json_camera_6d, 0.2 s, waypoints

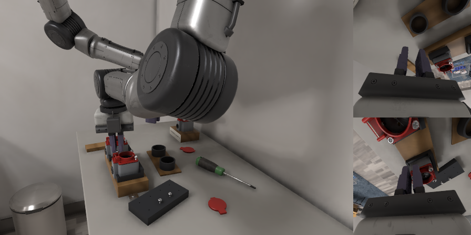R -164 77 609, 0 95 32, 98 -6 17, 8. L -84 3 775, -4 95 30, -33 27 -91, 19. Base. Camera 372, 4 -95 -30
{"right": {"position": [-0.164, 0.077, 0.609], "rotation": [-0.183, -0.318, 0.930, 0.983, -0.061, 0.172], "gripper": 0.008}, "left": {"position": [-0.084, 0.003, 0.775], "rotation": [0.942, 0.138, -0.305, -0.332, 0.266, -0.905], "gripper": 0.019}, "base": [0.000, 0.000, 0.000]}

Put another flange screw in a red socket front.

{"right": {"position": [-0.164, 0.081, 0.610], "rotation": [-0.183, -0.318, 0.930, 0.983, -0.061, 0.173], "gripper": 0.000}, "left": {"position": [-0.084, 0.003, 0.775], "rotation": [0.942, 0.137, -0.306, -0.332, 0.266, -0.905], "gripper": 0.019}, "base": [0.000, 0.000, 0.000]}
